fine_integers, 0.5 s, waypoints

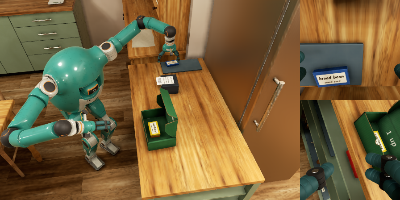R 503 -190 1013, 10 75 -65, 75 37 55, 40, tips 0 -30 145, 12 28 147, -12 28 147. L 394 505 982, -9 9 -99, -73 -69 1, 118, tips 0 68 145, 12 -67 147, -12 -67 146. Base. Camera 1144 -567 1898, -47 53 -71, 77 64 -3
50330,-18972,101318,-11427,-23784,-11604,4038,0,-2952,14512,1152,2805,14651,-1151,2785,14687,39388,50524,98241,-28356,12262,1907,11776,0,6816,14539,1152,-6675,14702,-1151,-6665,14643,0,0,0

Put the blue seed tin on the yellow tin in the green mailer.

50343,-18967,101305,-11429,-23790,-11591,3997,0,-2922,14506,1151,2849,14668,-1151,2858,14657,37318,60224,94656,-29451,9412,1979,11788,0,6807,14544,1152,-6708,14693,-1152,-6630,14708,5,16,-5
